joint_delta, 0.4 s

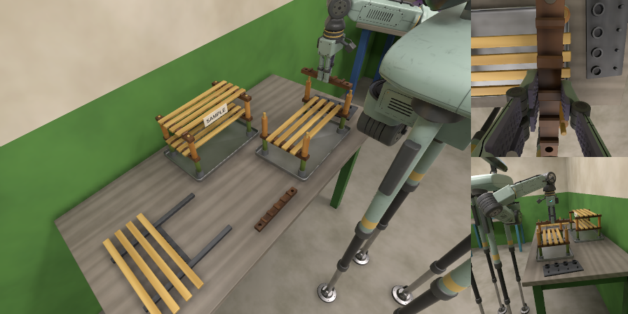R joints 90 108 -59 124 122 -103 37, 530 -124 1017, 1 0 -100, 11 -99 0, 23. Torso joints 615. Base. Camera 1 667 1552, 58 -37 -73, -61 -78 -10

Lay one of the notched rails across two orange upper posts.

R510493511513510494481477 B500500500
